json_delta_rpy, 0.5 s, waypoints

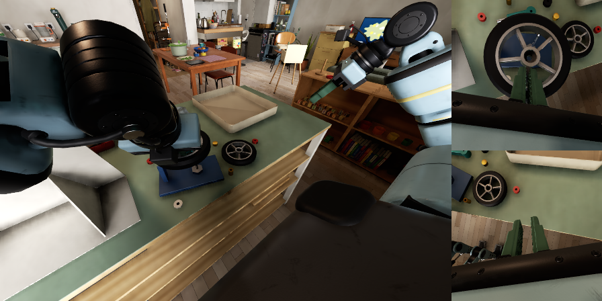R 408 -551 227, 49 21 -85, 38 -93 -1, 15. L 457 -108 203, 46 -26 -85, -49 -87 0, 5. Base. Camera 202 -49 429, 59 -43 -68, -59 -81 0

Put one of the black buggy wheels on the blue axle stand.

{"right": {"position": {"x": 0.1, "y": -0.1, "z": -0.2}, "grip": 0.15}, "left": {"position": {"x": 18.5, "y": -29.9, "z": 1.5}, "rotation": {"roll": 0.0, "pitch": -0.1, "yaw": 0.0}, "grip": 0.00}, "base": {"forward": 0.0, "left": 0.1, "turn_left": 0.0}}
